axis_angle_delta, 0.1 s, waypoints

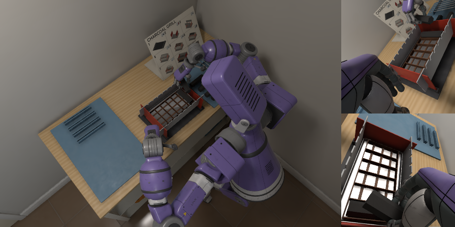R 483 -70 175, -10 -22 -97, 37 90 -24, 27, tips 15 27 124, 24 69 125, 7 69 125, -10 42 58. L 319 292 252, 0 0 -100, -82 57 0, 28, tips 15 -25 125, 23 -68 126, 6 -68 126, -10 -40 66. Base. Camera 18 505 1222, 32 -33 -89, -69 -72 1

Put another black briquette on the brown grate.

right position: -2.2 4.2 0.0; rotation: 0.16 -0.03 0.99 17.3; gripper: 1.2; thumb: 0.1 0.6 -0.2; index: 0.0 -0.3 -0.1; middle: 0.0 -0.3 -0.1; ring: 0.0 -0.1 0.1
left position: 0.1 -0.1 0.0; rotation: -0.61 -0.50 -0.61 0.4; gripper: 2.8; thumb: 0.0 0.1 0.0; index: 0.0 0.0 0.0; middle: 0.0 0.1 0.0; ring: 0.0 0.0 0.0
base: 0.0 0.0 0.0
